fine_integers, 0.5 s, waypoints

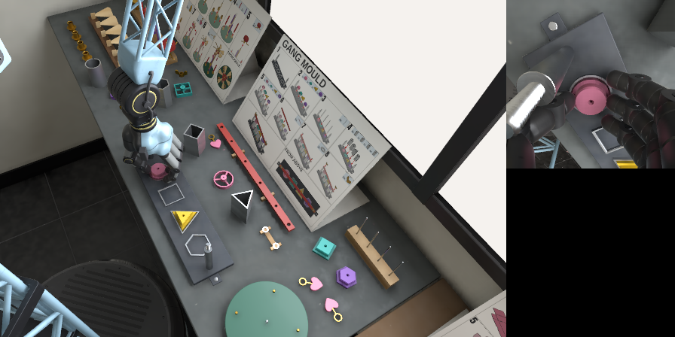R 364 -178 40, 2 -3 -100, 24 -97 3, 35, tips 0 -30 176, 30 26 178, 0 28 178, -30 25 178. Camera -172 -514 905, 57 9 -82, 23 -97 6
36447,-17755,3956,30899,3716,215,3498,0,-2993,17628,3034,2649,17794,0,2835,17835,-3034,2546,17794

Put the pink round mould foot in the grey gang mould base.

36457,-17746,4654,30895,3710,218,4039,0,-3352,17630,3034,2995,17797,0,3192,17814,-3034,2892,17797
